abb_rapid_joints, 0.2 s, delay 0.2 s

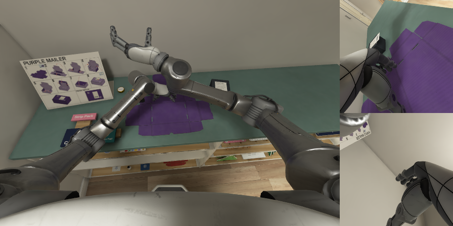R joints 52 26 -59 105 -48 -21 2, 636 135 472, 91 28 32, -31 95 5, 104, tips 9 -10 133, 25 112 135, 6 113 135, -11 113 131. L joints 33 19 -33 96 50 -72 -44, 648 38 88, 26 0 -97, -9 100 -3, 104, tips 9 10 133, 25 -112 135, 6 -113 135, -11 -113 131. Torso joints 865. Base. Head 0 55. Camera 129 0 703, 57 0 -82, 0 -100 0
T_ROB_R: MoveAbsJ [51.9,25.9,-58.6,104.5,-47.6,-21.1,2.4], vmax, fine, tool0;
T_ROB_R: g_MoveTo 103.7;
T_ROB_R: Set_thumb [8.7,-10.1,133.0];
T_ROB_R: Set_index [24.9,112.3,134.9];
T_ROB_R: Set_middle [6.5,112.7,135.3];
T_ROB_R: Set_ring [-11.4,113.2,131.3];
T_ROB_L: MoveAbsJ [33.1,19.0,-32.9,96.2,50.1,-71.7,-43.5], vmax, fine, tool0;
T_ROB_L: g_MoveTo 103.7;
T_ROB_L: Set_thumb [8.8,10.0,133.1];
T_ROB_L: Set_index [24.9,-112.4,134.9];
T_ROB_L: Set_middle [6.5,-112.6,135.3];
T_ROB_L: Set_ring [-11.3,-113.3,131.3];
Set_torso [865.5];
Set_base [0.0,0.0,0.0];
Set_head [0.0,55.2];

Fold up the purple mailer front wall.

T_ROB_R: MoveAbsJ [39.4,22.0,-56.3,108.9,-33.2,-53.8,29.6], vmax, fine, tool0;
T_ROB_R: Set_thumb [8.8,-9.9,133.1];
T_ROB_R: Set_index [24.9,112.2,134.9];
T_ROB_R: Set_middle [6.5,112.7,135.4];
T_ROB_R: Set_ring [-11.4,113.0,131.4];
T_ROB_L: MoveAbsJ [33.1,19.0,-32.9,96.1,50.0,-71.7,-43.6], vmax, fine, tool0;
T_ROB_L: Set_thumb [8.8,9.9,133.1];
Set_base [0.0,0.1,0.0];
